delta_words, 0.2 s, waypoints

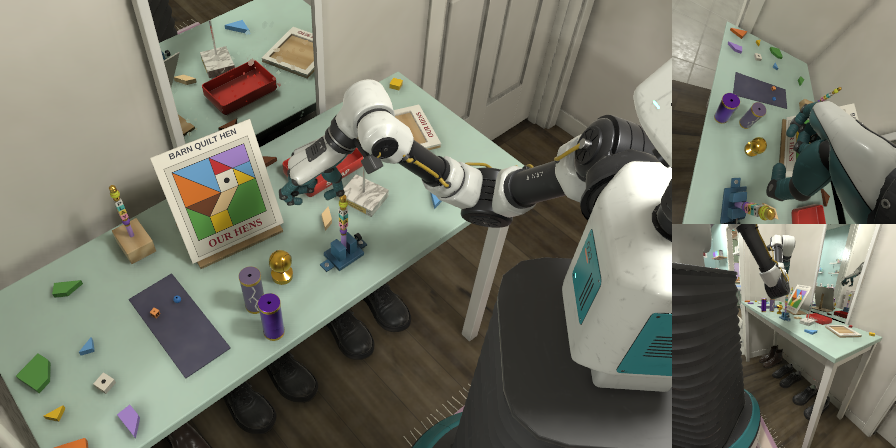R -58 968 820, 0 100 0, -97 0 -22, 24, tips 17 19 107, 17 74 108, 6 44 74, -10 40 66, -21 39 60. Base. Camera 2019, -1 78 62, 100 2 0

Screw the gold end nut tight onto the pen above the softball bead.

done
